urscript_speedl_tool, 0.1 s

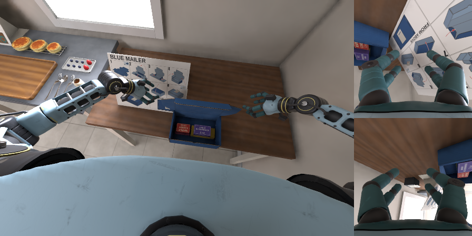R 358 562 321, -40 79 47, -65 12 -75, 52, tips 19 -34 131, 19 34 131, -19 34 131, -19 -34 131. L -126 562 388, 51 79 34, -42 -12 90, 52, tips 19 34 131, 19 -34 131, -19 -34 131, -19 34 131. Base. Head 6 66. Camera 1519, 0 91 41, 100 0 0

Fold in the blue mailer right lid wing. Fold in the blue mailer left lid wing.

speedl(in_tool([0.005, 0.001, 0.004, 0.00, 0.00, 0.00]), a=5) # right
rq_move(137) # right
set_thumb([0.000, 0.000, 0.000]) # right
set_index([0.000, 0.000, 0.000]) # right
set_middle([0.000, 0.000, 0.000]) # right
set_ring([0.000, 0.000, 0.000]) # right
speedl(in_tool([0.002, 0.002, 0.003, 0.00, 0.00, 0.00]), a=5) # left
rq_move(138) # left
set_thumb([0.000, 0.000, 0.000]) # left
set_index([0.000, 0.000, 0.000]) # left
set_middle([0.000, 0.000, 0.000]) # left
set_ring([0.000, 0.000, 0.000]) # left
set_base([0.000, 0.000, 0.00])
set_head([0.00, 0.00])
